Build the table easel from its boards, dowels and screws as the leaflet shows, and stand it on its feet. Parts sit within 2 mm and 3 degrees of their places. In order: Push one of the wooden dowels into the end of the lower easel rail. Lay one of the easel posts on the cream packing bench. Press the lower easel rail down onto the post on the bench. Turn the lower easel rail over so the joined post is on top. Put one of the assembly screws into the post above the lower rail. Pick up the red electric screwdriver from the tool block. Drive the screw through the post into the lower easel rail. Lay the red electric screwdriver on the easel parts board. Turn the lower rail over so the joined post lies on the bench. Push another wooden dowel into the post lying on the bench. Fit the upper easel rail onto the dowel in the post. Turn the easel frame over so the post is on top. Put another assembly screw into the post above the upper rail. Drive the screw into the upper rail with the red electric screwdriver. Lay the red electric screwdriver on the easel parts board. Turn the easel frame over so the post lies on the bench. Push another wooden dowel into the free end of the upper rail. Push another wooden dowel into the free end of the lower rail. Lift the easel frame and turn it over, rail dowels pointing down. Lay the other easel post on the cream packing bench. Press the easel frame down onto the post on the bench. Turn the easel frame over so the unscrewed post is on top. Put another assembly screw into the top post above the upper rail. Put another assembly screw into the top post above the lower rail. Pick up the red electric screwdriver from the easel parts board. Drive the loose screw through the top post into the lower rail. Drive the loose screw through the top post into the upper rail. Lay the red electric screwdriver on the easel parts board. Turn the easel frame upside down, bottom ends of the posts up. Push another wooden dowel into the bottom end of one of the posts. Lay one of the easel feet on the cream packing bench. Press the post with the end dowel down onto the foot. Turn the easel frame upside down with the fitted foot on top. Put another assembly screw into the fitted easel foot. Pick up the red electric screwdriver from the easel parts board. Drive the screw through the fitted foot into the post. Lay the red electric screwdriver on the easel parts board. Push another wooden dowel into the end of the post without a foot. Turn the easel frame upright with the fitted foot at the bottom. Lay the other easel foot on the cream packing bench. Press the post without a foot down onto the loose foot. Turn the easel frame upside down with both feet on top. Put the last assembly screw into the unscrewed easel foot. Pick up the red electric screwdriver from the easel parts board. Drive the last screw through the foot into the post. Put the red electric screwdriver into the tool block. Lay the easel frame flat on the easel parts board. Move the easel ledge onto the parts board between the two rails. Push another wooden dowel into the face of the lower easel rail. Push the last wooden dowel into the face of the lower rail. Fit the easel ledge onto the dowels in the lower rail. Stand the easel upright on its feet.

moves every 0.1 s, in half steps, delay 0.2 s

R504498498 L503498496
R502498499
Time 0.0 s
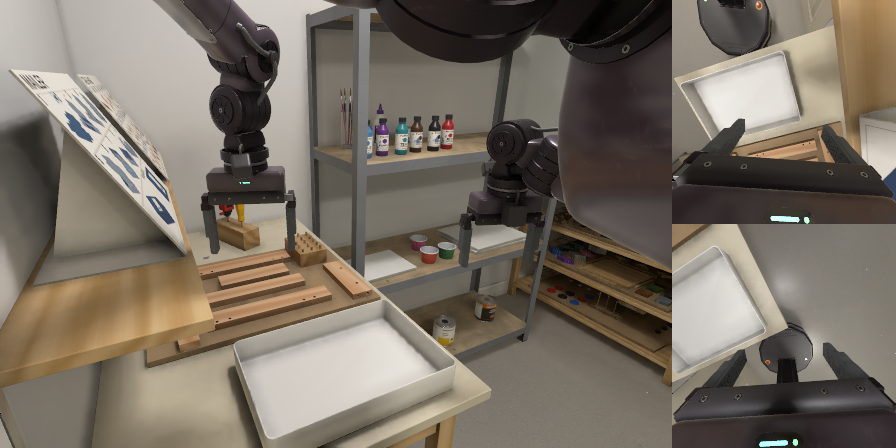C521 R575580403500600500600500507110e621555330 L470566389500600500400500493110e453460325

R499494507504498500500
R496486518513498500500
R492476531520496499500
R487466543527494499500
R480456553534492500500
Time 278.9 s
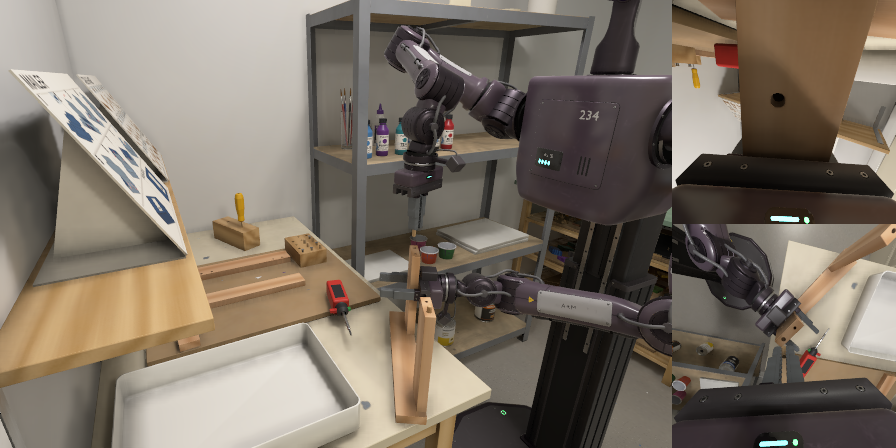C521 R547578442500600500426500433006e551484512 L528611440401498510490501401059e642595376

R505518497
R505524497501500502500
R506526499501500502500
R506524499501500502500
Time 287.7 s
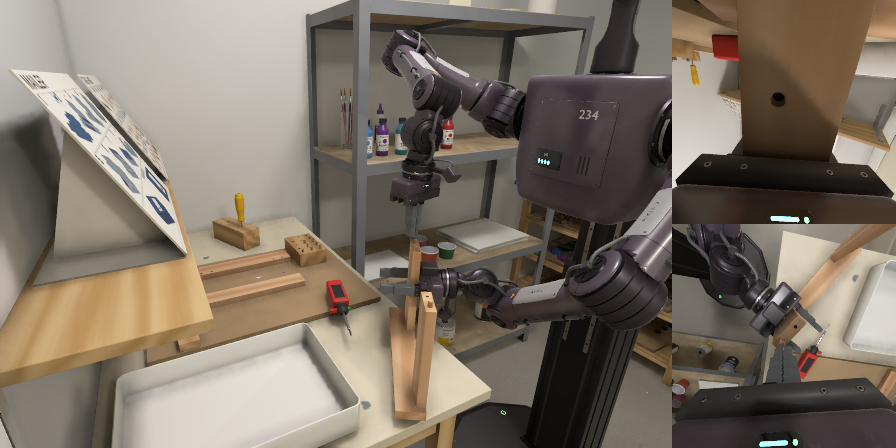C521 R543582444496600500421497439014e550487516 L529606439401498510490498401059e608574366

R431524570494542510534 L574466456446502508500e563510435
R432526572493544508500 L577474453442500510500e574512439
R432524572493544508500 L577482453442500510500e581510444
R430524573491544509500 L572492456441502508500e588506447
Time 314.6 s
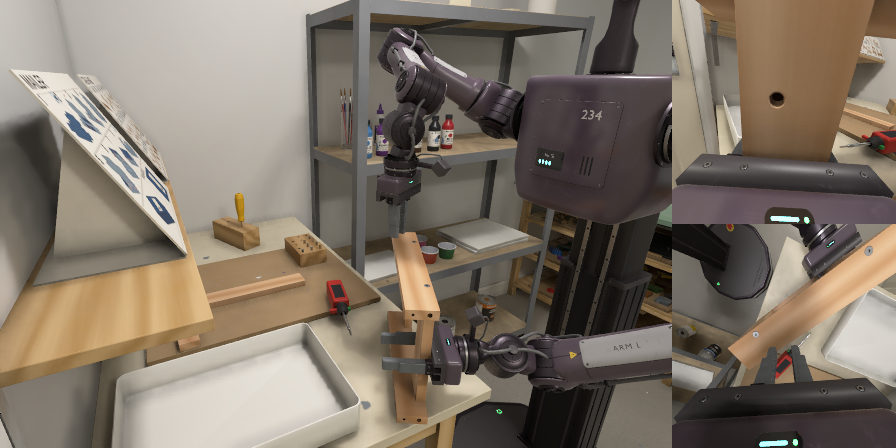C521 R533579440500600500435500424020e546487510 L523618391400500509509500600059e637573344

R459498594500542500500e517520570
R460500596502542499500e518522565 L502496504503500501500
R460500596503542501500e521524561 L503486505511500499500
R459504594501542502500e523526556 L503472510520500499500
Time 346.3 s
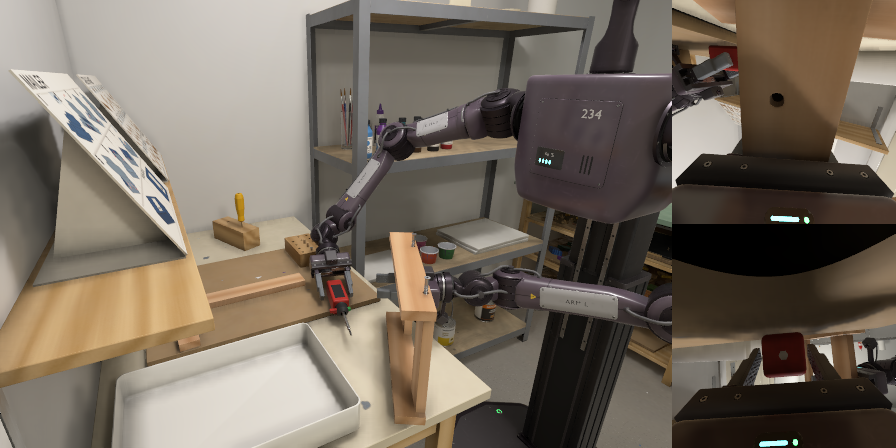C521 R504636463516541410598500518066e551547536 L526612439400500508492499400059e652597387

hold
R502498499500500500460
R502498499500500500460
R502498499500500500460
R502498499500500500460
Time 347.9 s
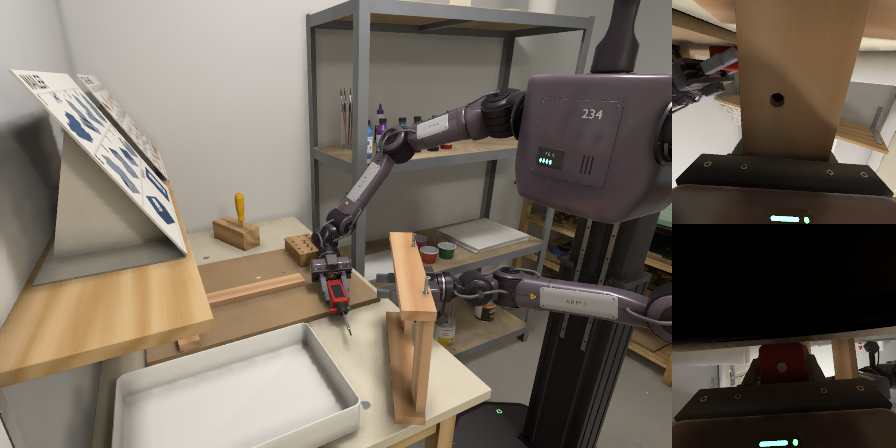C521 R504637462516541410598500518042e551547535 L526612439400500508492499400059e652597387

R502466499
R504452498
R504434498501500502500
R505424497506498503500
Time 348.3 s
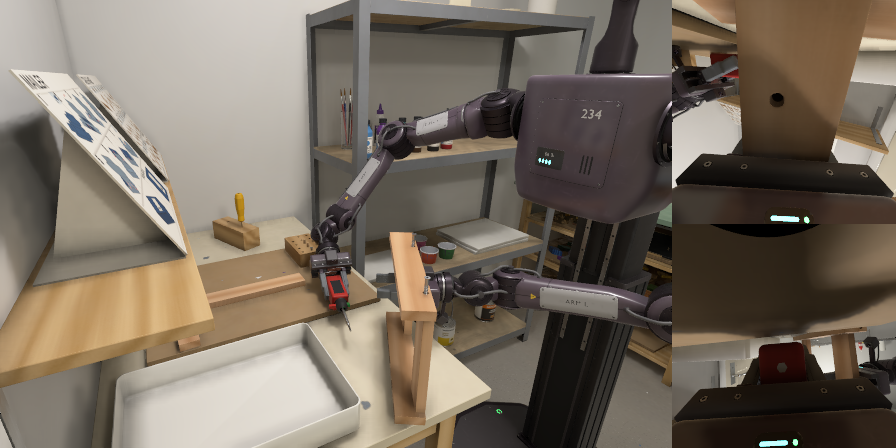C521 R504631462516541410598500518042e551542538 L526612439400500508492499400059e652597387

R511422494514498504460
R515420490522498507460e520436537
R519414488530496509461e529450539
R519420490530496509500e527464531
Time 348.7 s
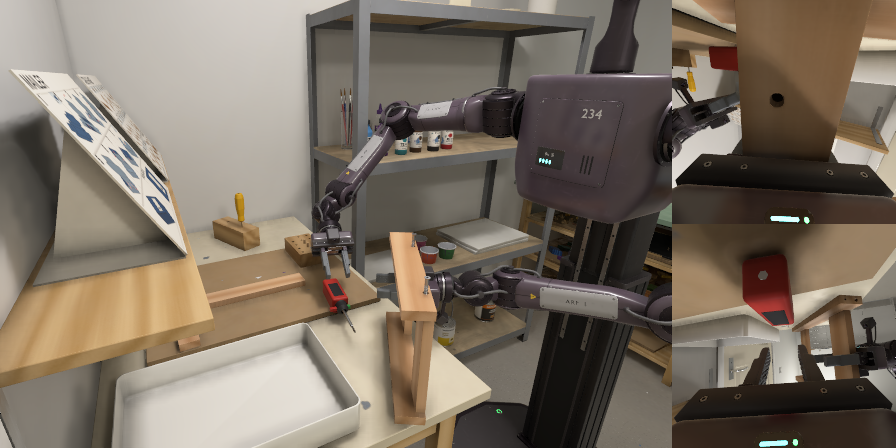C521 R505614461514550415598502518032e555527546 L526612439400500508492499400059e652597387

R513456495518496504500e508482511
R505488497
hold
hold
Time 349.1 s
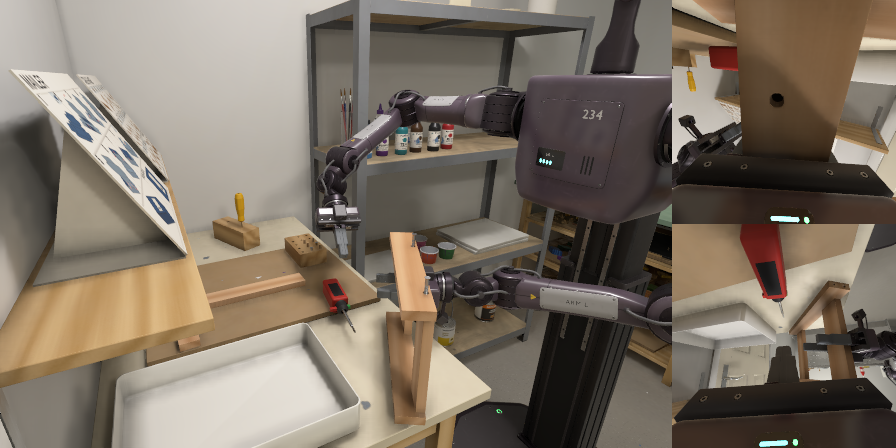C521 R508603459514562423598504520000e558523551 L526612439400500508492499400059e652597387

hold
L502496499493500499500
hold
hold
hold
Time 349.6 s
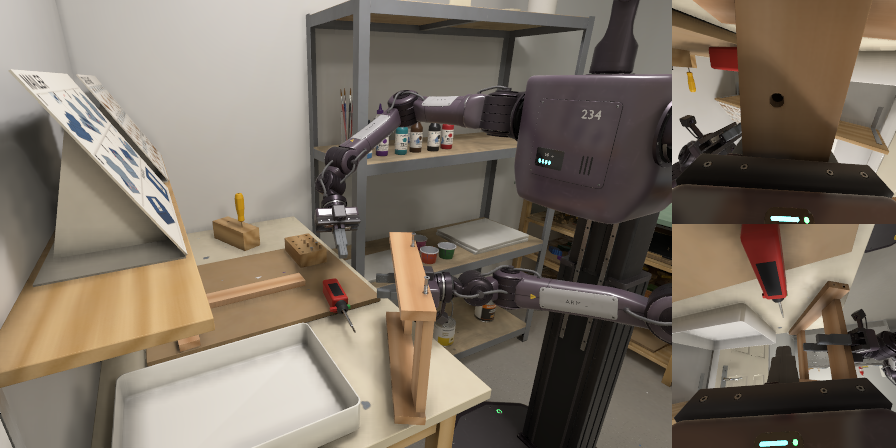C521 R508603459514562423598504521000e558523551 L526612440400501508492499400059e652597387

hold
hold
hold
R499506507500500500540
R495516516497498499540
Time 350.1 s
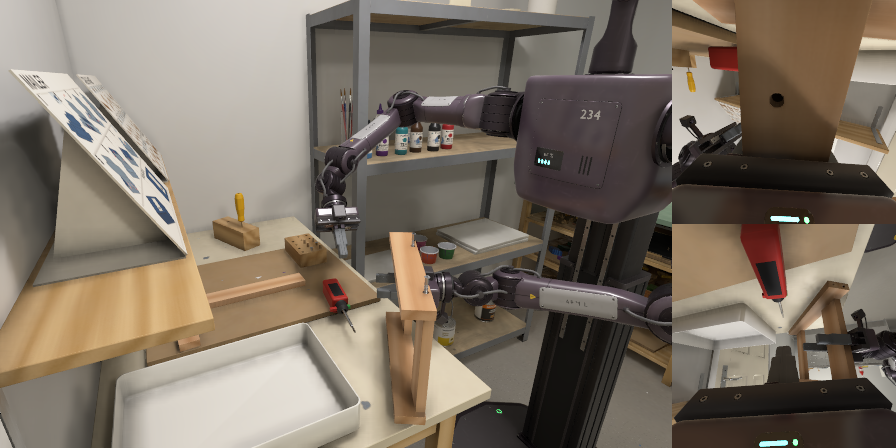C521 R508603459514562423598504521000e558523551 L526612439400500508492499400059e653597387

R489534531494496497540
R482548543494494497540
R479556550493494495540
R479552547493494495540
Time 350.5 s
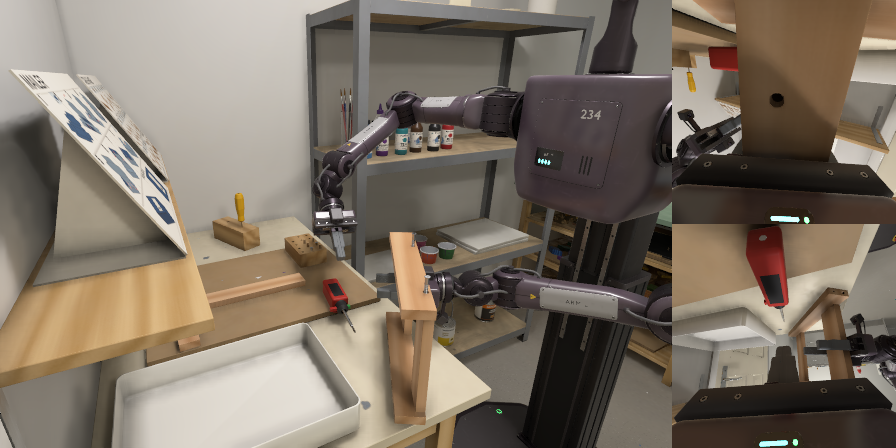C521 R505609465517559421597502523000e556525548 L526612439400500508492499400059e653597387

R486538534494494497540
R492522520497498499530
R498508510500500500500
R504500503
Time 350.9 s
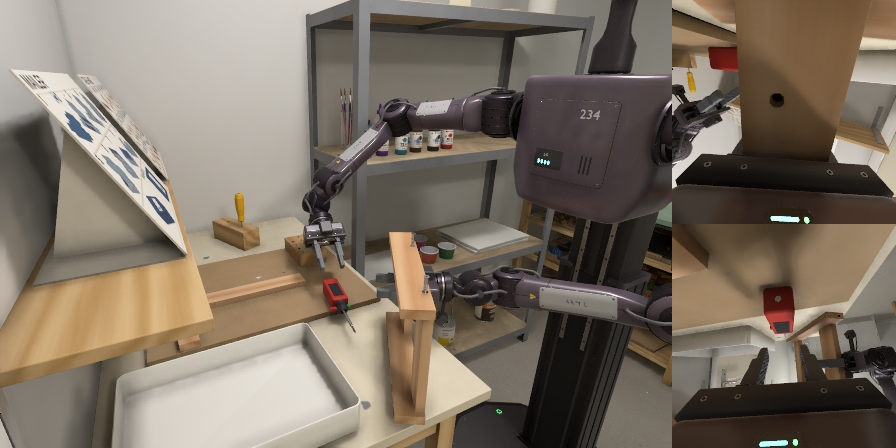C521 R501619473523554419596500527058e552530543 L526612439400501508492499400059e653597386

hold
hold
R503504496
R504514491
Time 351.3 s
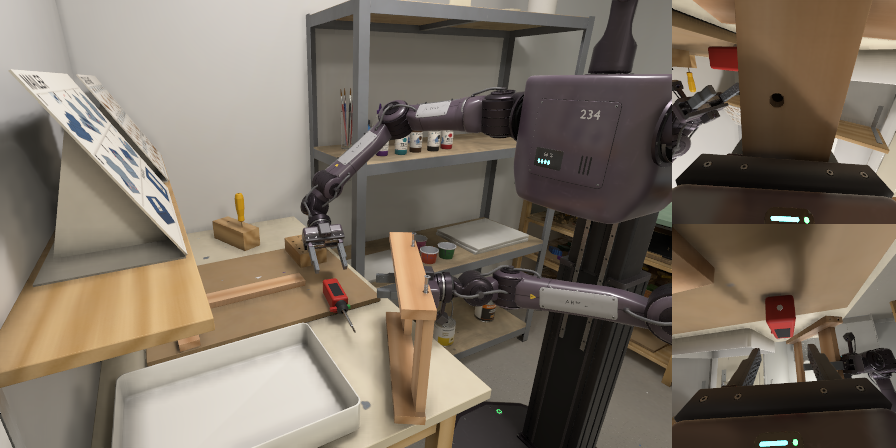C521 R500620474523555419596500527067e551530542 L526612439400500508492499400059e653597387

R509528482
R509542477
R509548475
R509546475
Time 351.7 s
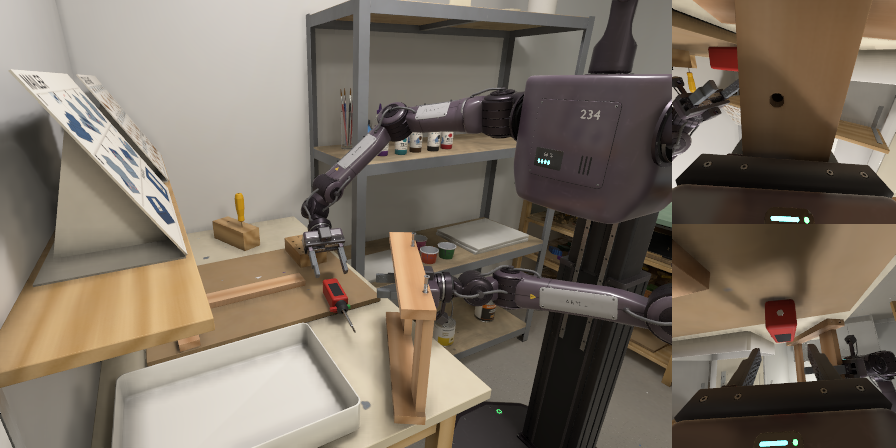C521 R501625471523555419596500527067e550534539 L526612439400500508492499400059e653597387

R509538477
R509532482
R507520487
R505510493
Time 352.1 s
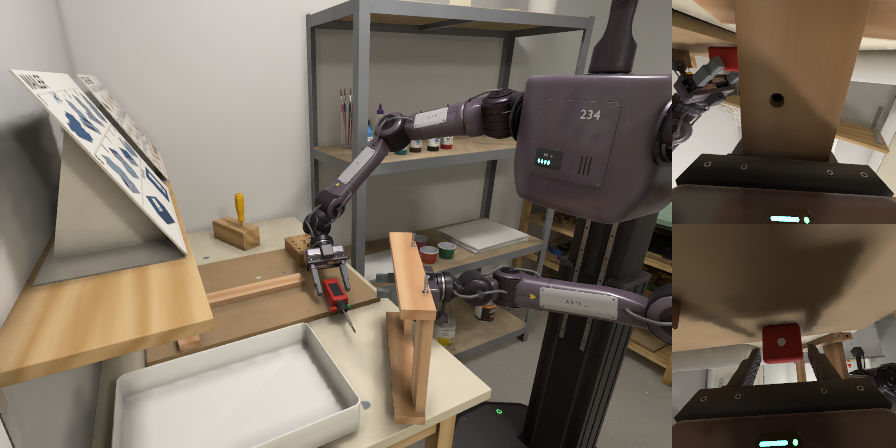C521 R502635466523555419596500527067e548540535 L526612439400500508492499400059e653597387

R503504496
hold
hold
R504496498500500500460
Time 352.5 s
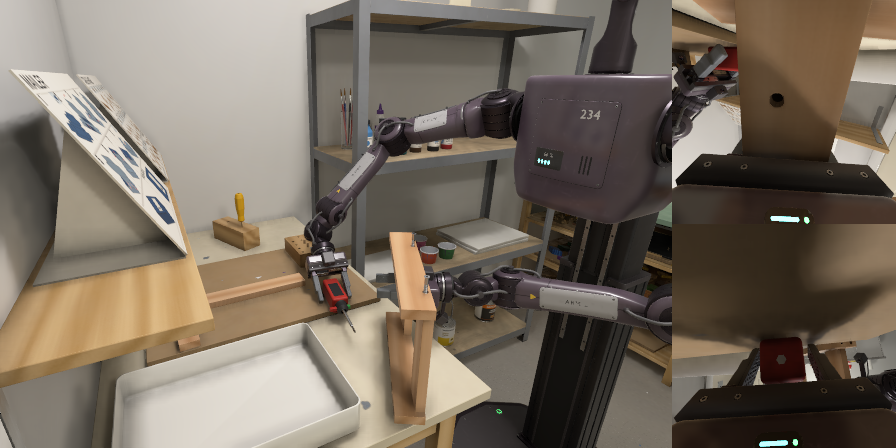C521 R503638465523555419596500527067e548542534 L526612439400500508492499400059e653597387

R504496500500500500460
R503498501500500500460
hold
R504498498500500500460
R504496498500500500460
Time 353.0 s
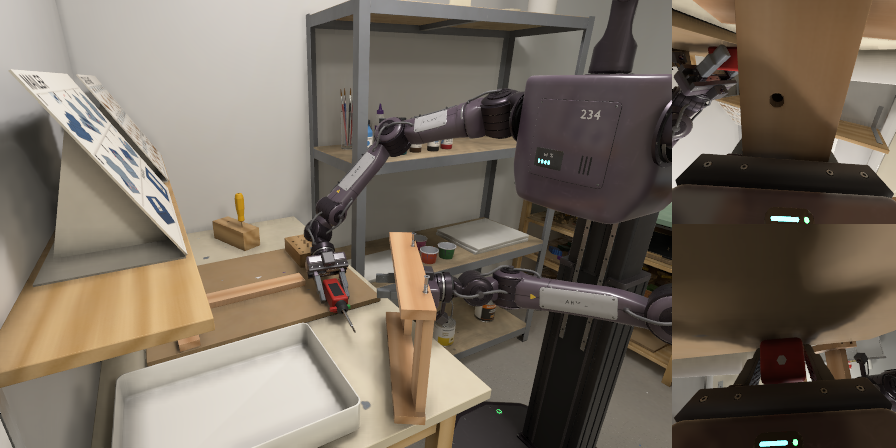C521 R503638465523555419596500527042e548542534 L526612439400500508492499400059e653597387

R504496498500500500490
R504496498500500500490
R504496498498500501490
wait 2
R504496498500500500500
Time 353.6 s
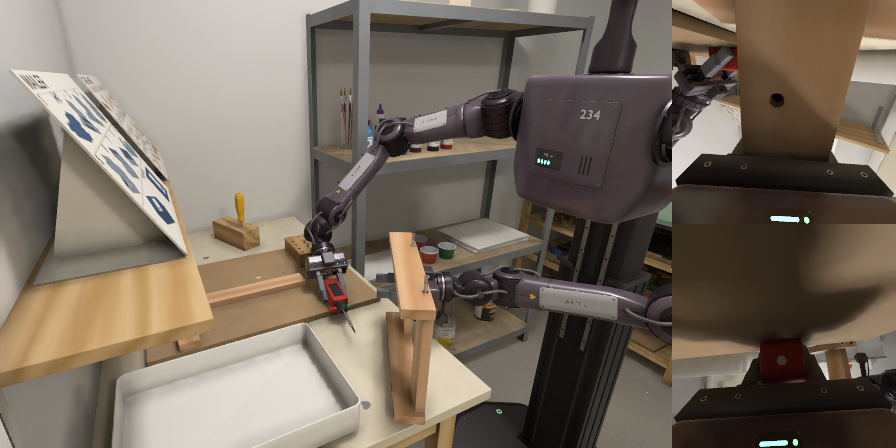C521 R503638465522554419596500527042e548542534 L526612439400500508492499400059e653597387

hold
hold
hold
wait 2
R504494500
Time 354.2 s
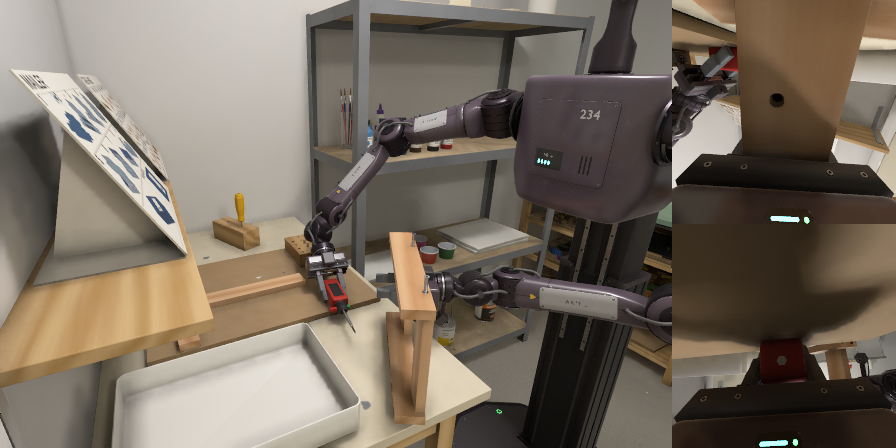C521 R503638465522554419596500527042e548542534 L526612439400500508492499400059e653597387

hold
hold
hold
R502488499
R502478499
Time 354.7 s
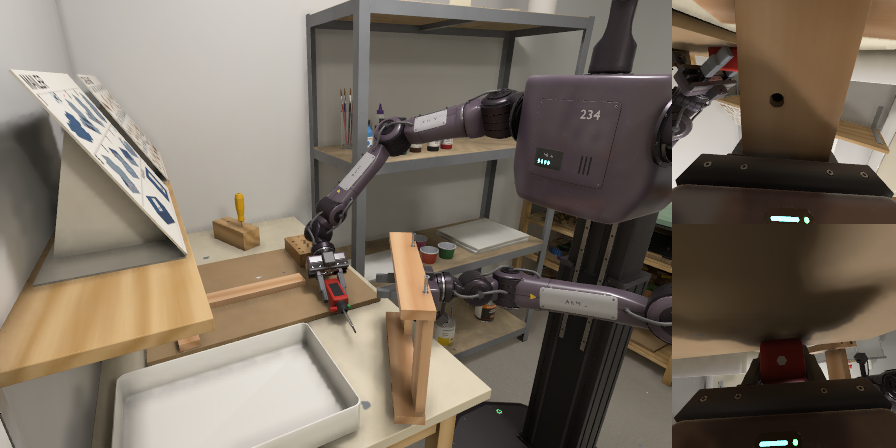C521 R503638465523555419596500527042e548541534 L526612439400500508492499400059e653597387

R504460500
R504444500
R505434497502504495500
R509430495505508488500
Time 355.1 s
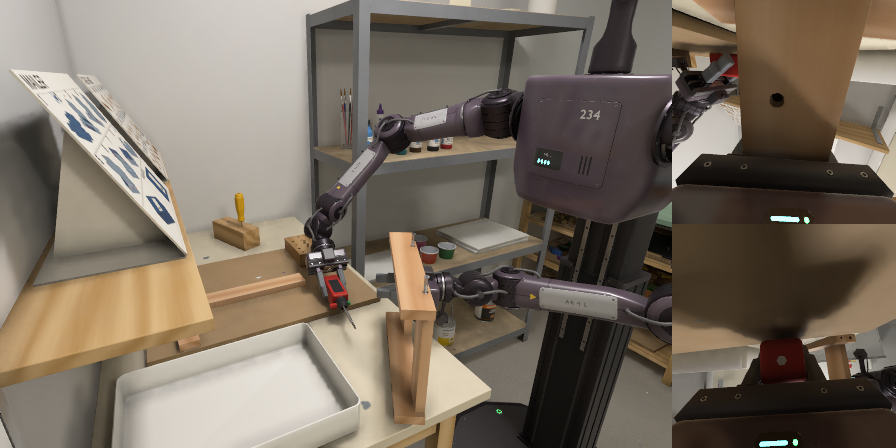C521 R503632465522555419596500527042e549536538 L526612439400500508492499400059e653597387

R515430490507516478500
R521434484511524469500
R526436480514530463500
R527436479516534458500
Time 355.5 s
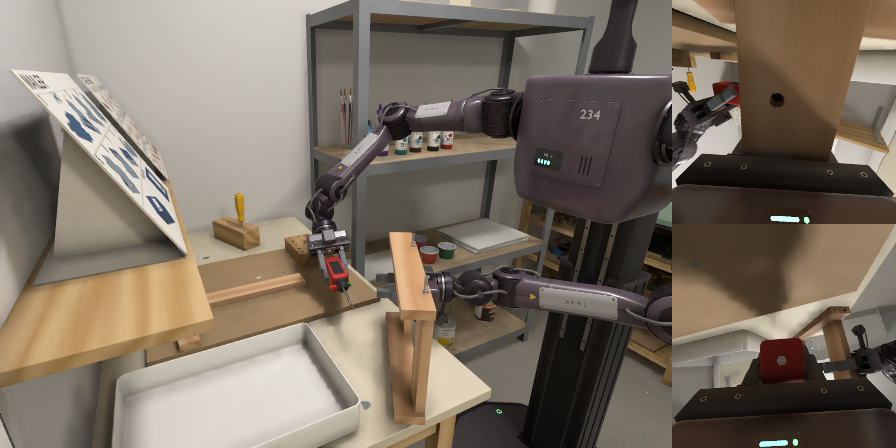C521 R505618463521556420598487517042e553529545 L526612439400500508492499400059e653597387

R529438478517536455500
R529438478518536457500
R529438478516536458500
R527438479515538456500
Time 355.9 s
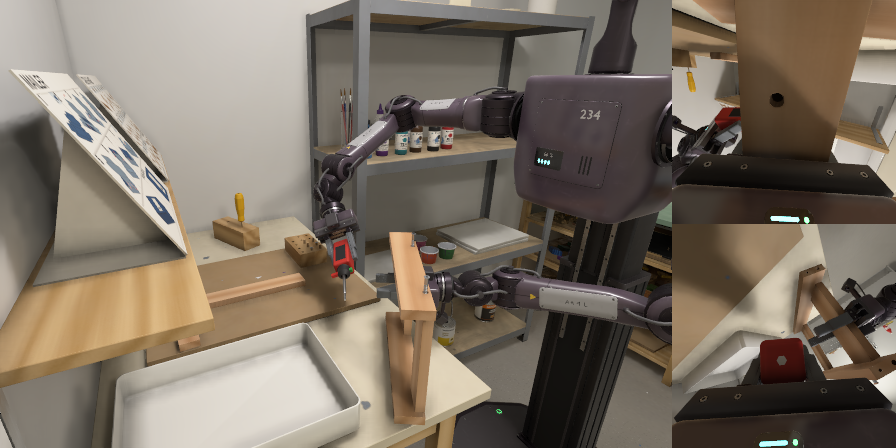C521 R510605459519561423589456487042e559525551 L526612439400500508492499400059e653597387

R527438479516540458500
R528436476514540459500
R529438478514540459500
R529438478514540459500
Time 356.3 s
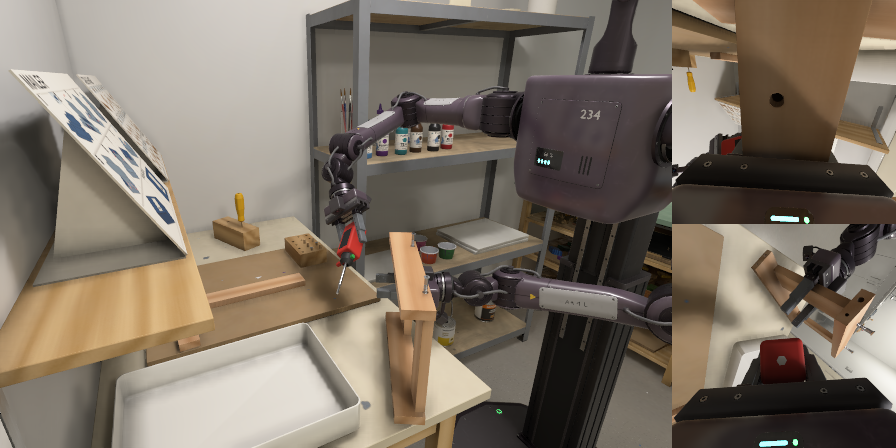C521 R516592455517566426563435457042e562523554 L526612439400500508492499400059e653597387

R529438478515540460500
R529438478515542460500
R529438478514544461500
R528438476512544462500
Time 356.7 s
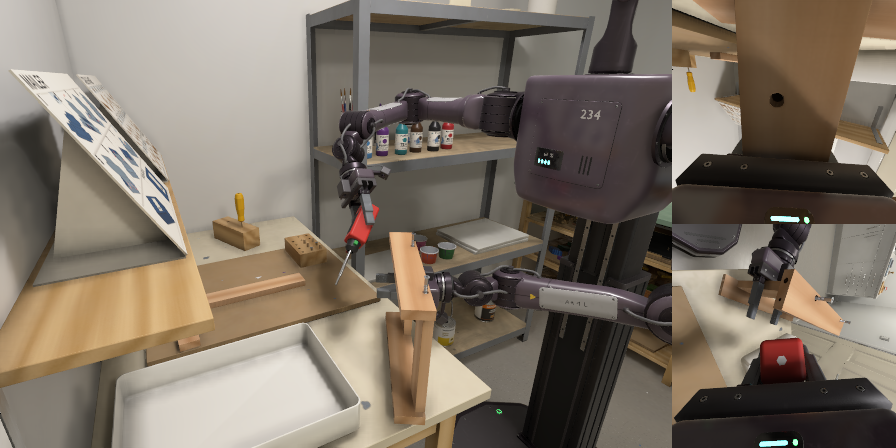C521 R522579450515570430524429434042e563521555 L526612439400500508492499400059e652597387

R529438478512544462500
R529438478514544461500e487478489
R529438478512544462500
R529438478513546464500
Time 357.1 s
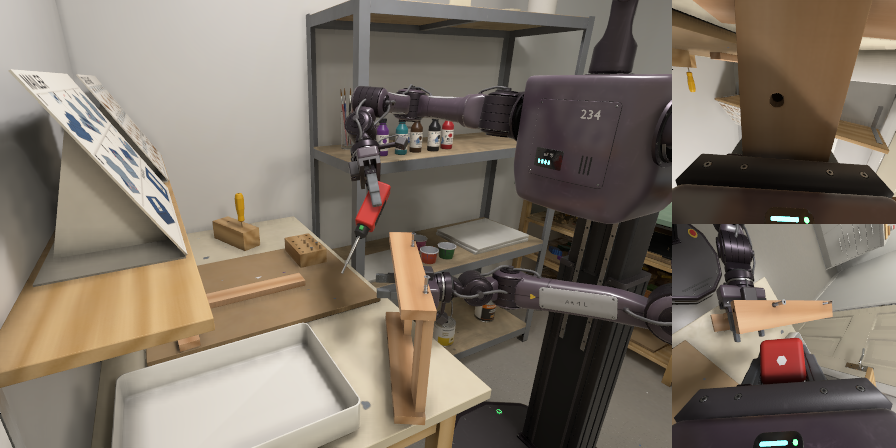C521 R528566445512573433479436426042e562518554 L526612439400500508492499400059e652597387

R529440478513546464500
R529438478511546465500
R527438479511548465500
R529438478512548467500
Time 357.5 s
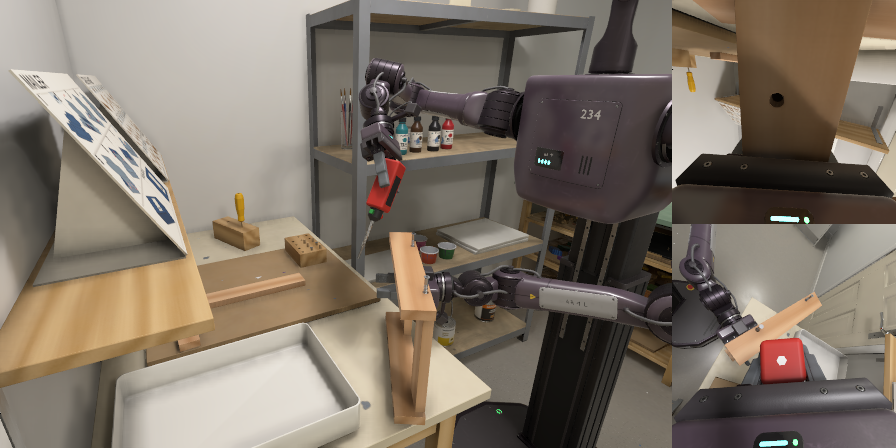C521 R533553441510577437439455435042e559514550 L526612439400500508492499400059e652597387

R529438478510548468500
R529440478510548468500
R527446479511546469500
R526454480508542473500e487464471
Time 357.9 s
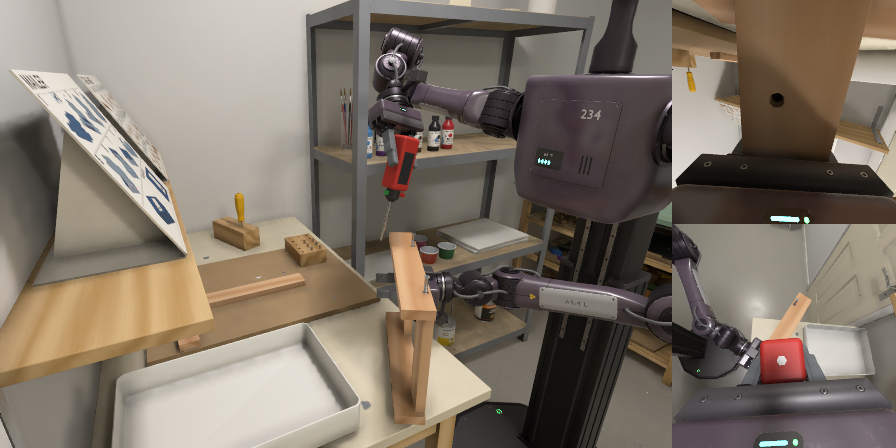C521 R539540436508580441411479460042e554508544 L526612439400500508492499400059e652597387

R519472485505532479500e499468485
R514490493504522486500e501480493
R510502497503512492500
R506506499
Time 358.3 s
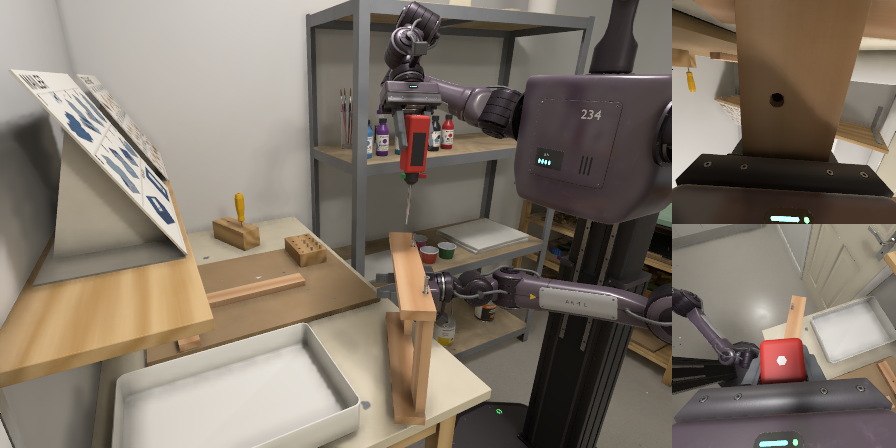C521 R543532433506583444401499486042e553502540 L526612439400500508492499400059e652597387

R504504498
R504500498
hold
hold
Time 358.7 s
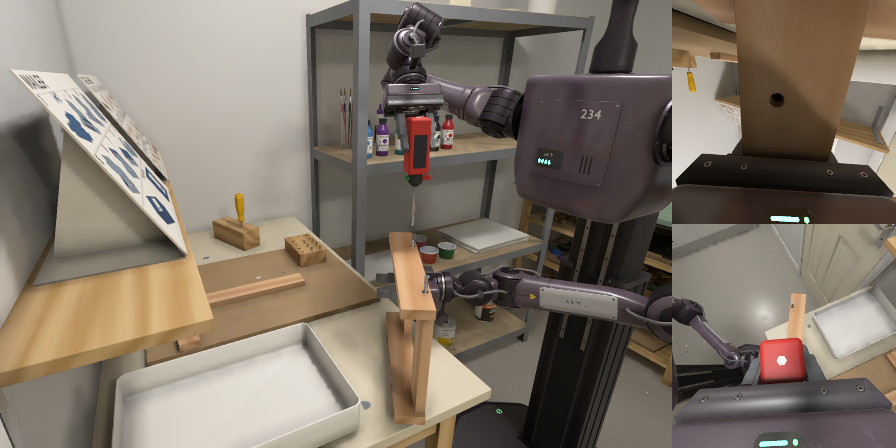C521 R543534433507583444401501490042e552502540 L526612439400500508492499400059e652597387

hold
hold
R504498500
hold
R506498499
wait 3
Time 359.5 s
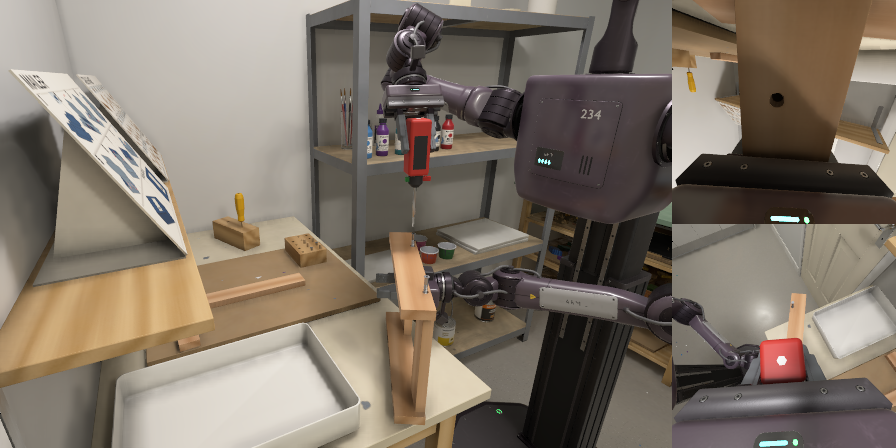C521 R544534432507583444401501490042e552502540 L526612439400500508492499400059e652597387

R504500500
R505502497
R506506495501500502500
R508508494
R507508496
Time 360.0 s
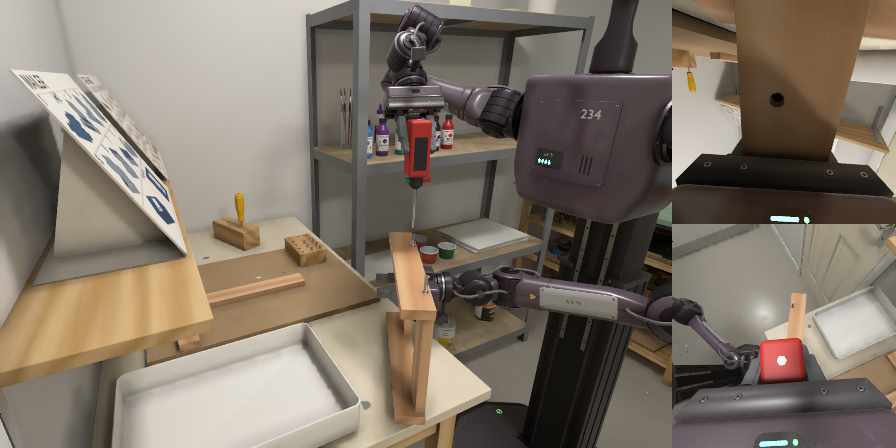C521 R544535432506583445401501490042e552503540 L526612439400500508492499400059e652597387

R504504498
hold
hold
hold
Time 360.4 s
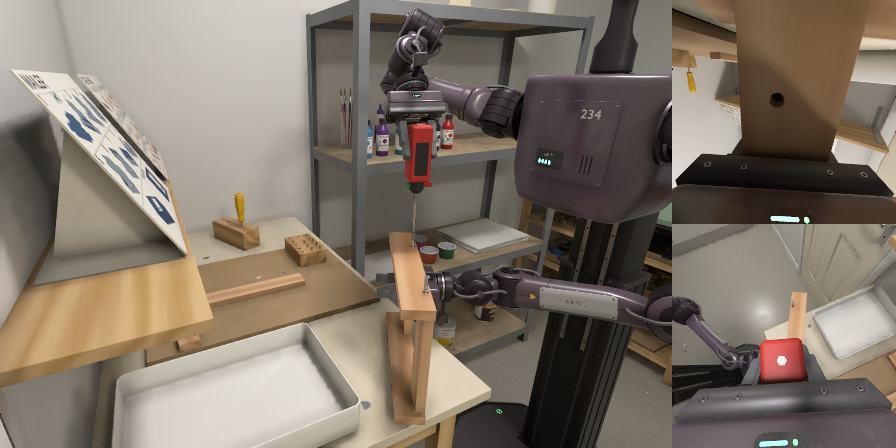C521 R544537431506583445401501490042e552503540 L526612439400500508492499400059e652597387

R504498500
hold
R506500499
R506500499
R504502500
R504504500
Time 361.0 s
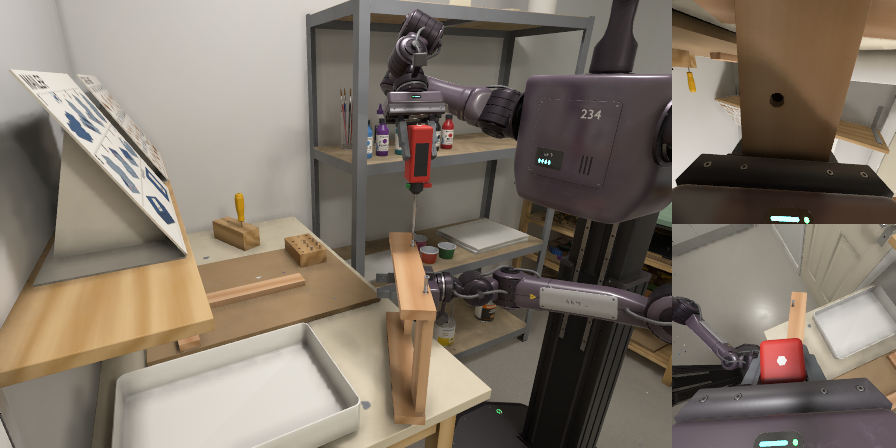C521 R544538431506583445401500490042e552503540 L526612439400500508492499400059e652597387

R504508500
R504510500
R504512500
R504514500502500499500
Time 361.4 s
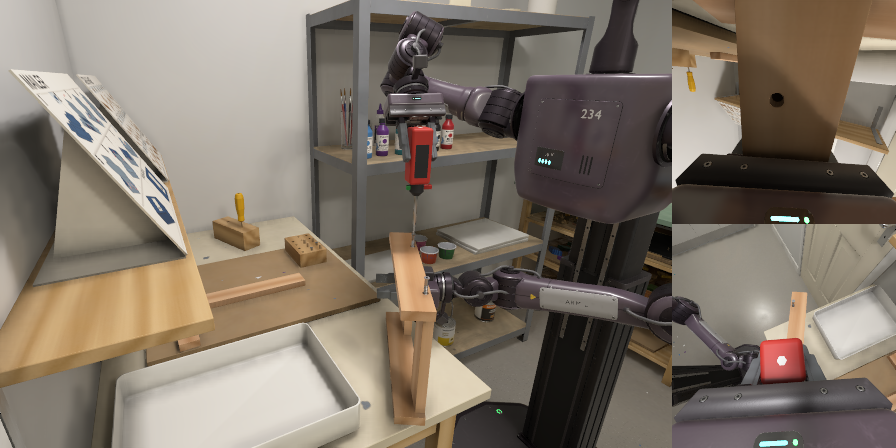C521 R544538431506583444401500490042e552504540 L526612439400500508492499400059e652597387

R504516498
hold
R504516498
hold
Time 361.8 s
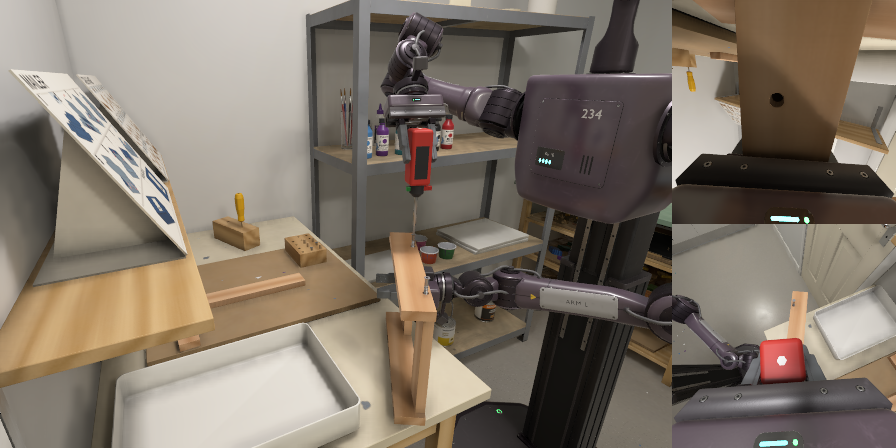C521 R544539431507583445401500489042e552504540 L526612439400500508492499400059e652597387

hold
R504514498
R504514498
hold
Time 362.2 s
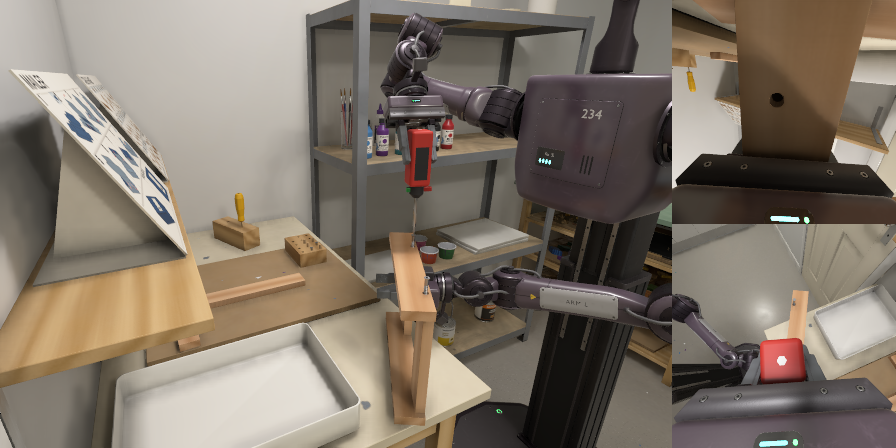C521 R544540431507583445401501488042e552504540 L526612439400500508492499400059e652597387

R504512498
R504512498
hold
hold
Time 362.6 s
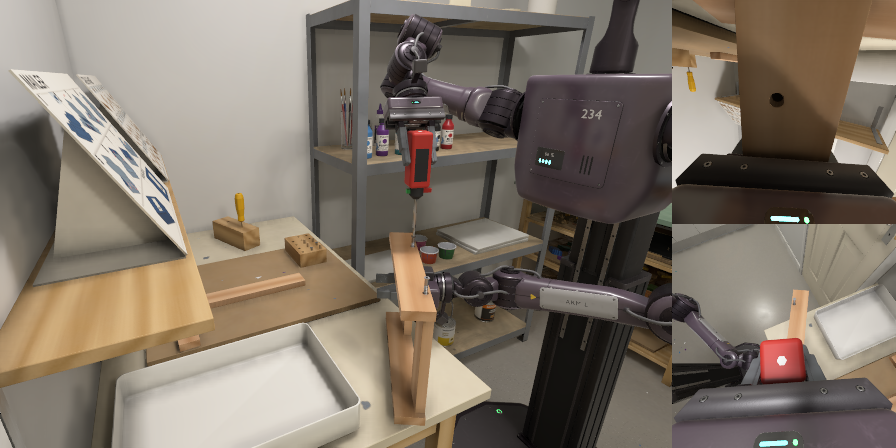C521 R544540431507583445401501488042e552504540 L526612439400500508492499400059e652597387

hold
hold
hold
hold
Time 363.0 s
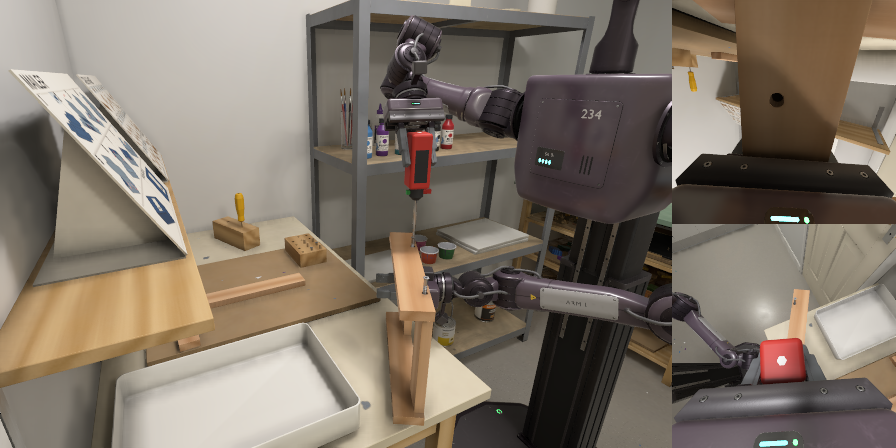C521 R544541431507583445401501488042e552505540 L526612439400500509491499400059e652597386

hold
R504504500
R504504500
hold
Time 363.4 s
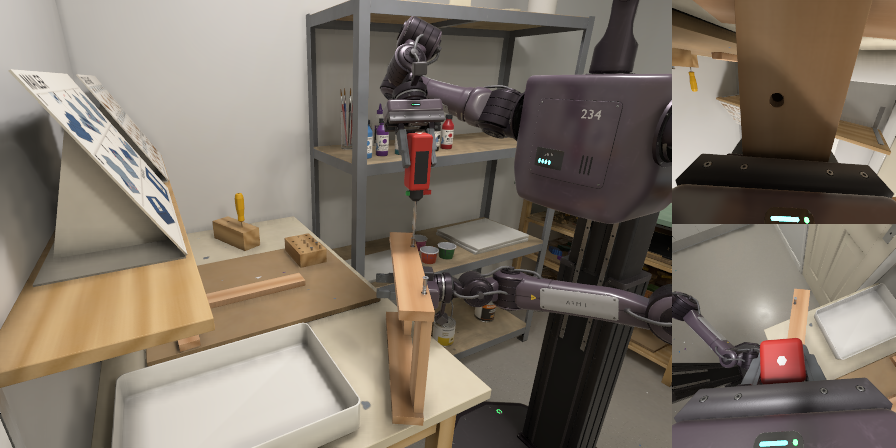C521 R544541431507583445401501488042e552505540 L526612439400500509491499400059e652597386

R504506498
hold
R504506498
R504508498
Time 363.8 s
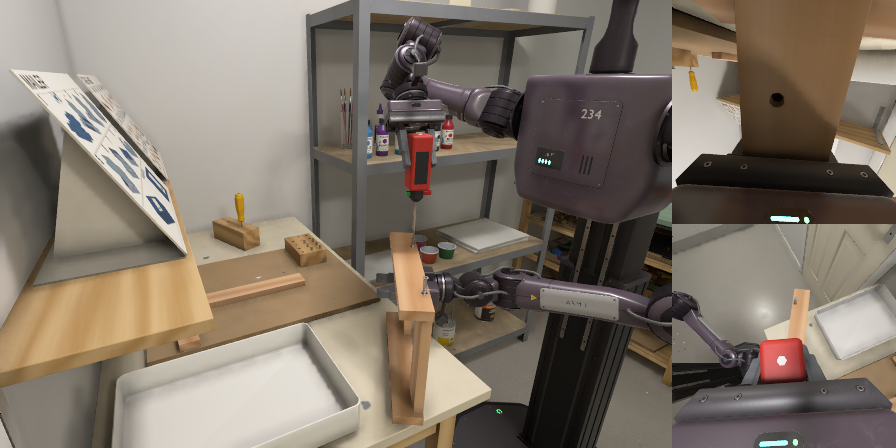C521 R544541431507583445401500488042e552505540 L526612439400500509491499400059e652597386

hold
R502508499
R502510499
hold
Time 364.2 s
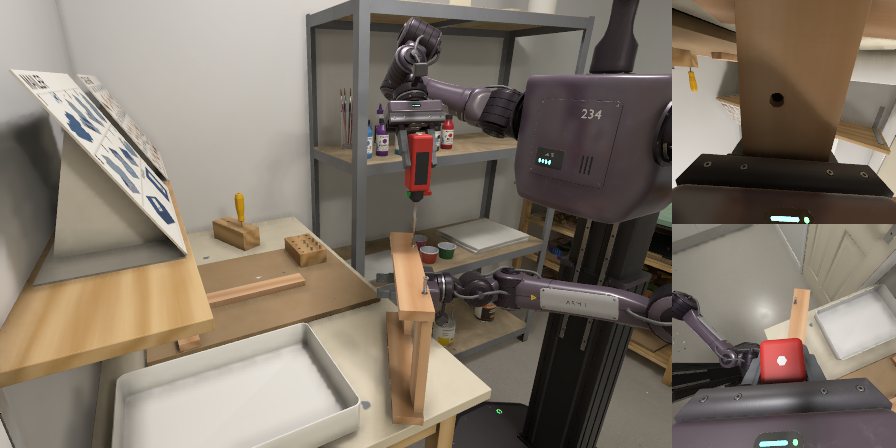C521 R545542431507583445401500487042e552505540 L526612439400500509491499400059e652597386

R504510498
R504512498
hold
hold
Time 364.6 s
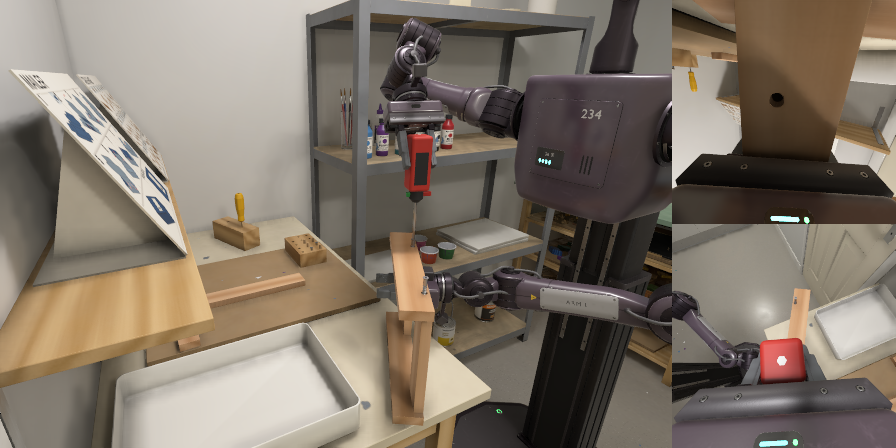C521 R544542432507583445401500487042e552505540 L526612439400500509491499400059e652597386

R502512499
R504512498
R504512498
R504514498
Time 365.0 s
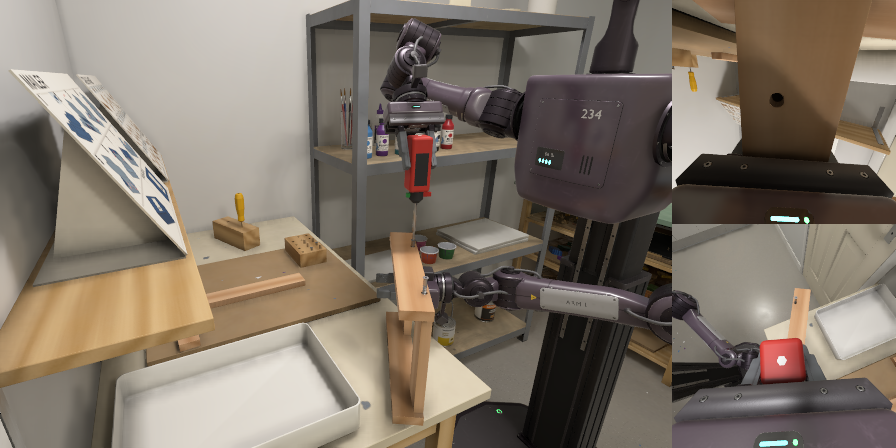C521 R544542432507583445401500487042e552505540 L526612439400500509491499400059e652597386

hold
R502514499
L502496499495498498500
R502514499
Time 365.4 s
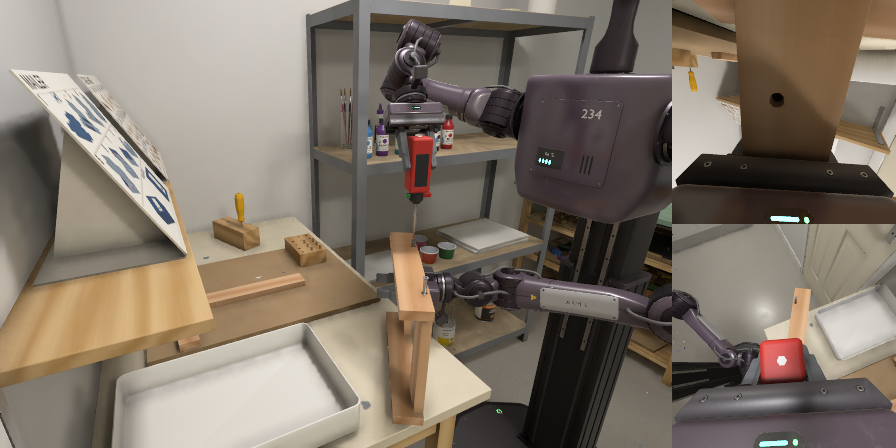C521 R545543432507583445401500487042e552505540 L526612439400500509491499400059e652597386

R504514498
R504514498
R504514498
hold
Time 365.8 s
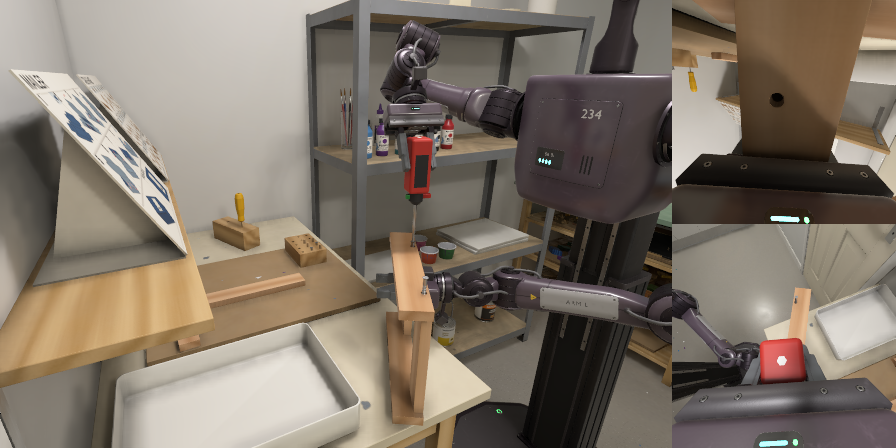C521 R544543432508583445401500487042e552506540 L526612439400500509491499400059e652597386

R502514499
R502514499
R504514498
R504514498 L504496498
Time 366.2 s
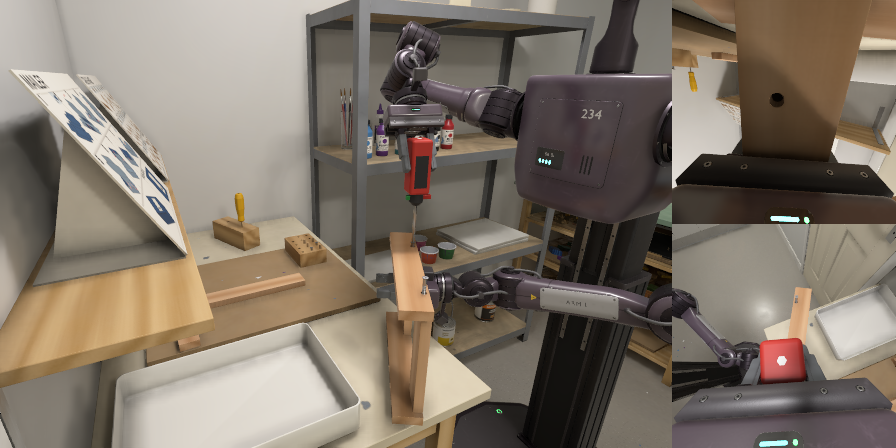C521 R544544432508583445401500487042e552506540 L526612439400500509491499400059e652597386

R502514499
R502514499
R502514499
R504514498
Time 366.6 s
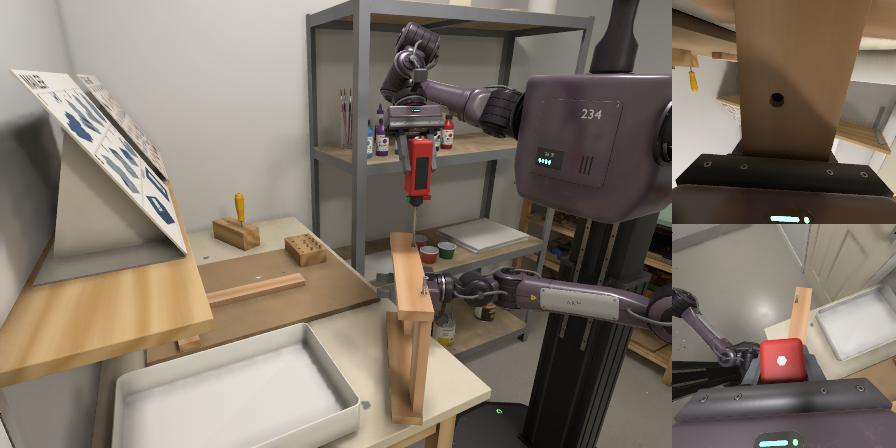C521 R544544432508583445401500486042e552506540 L526612439400500509491499400059e652597386

R502516499
hold
hold
R502514499
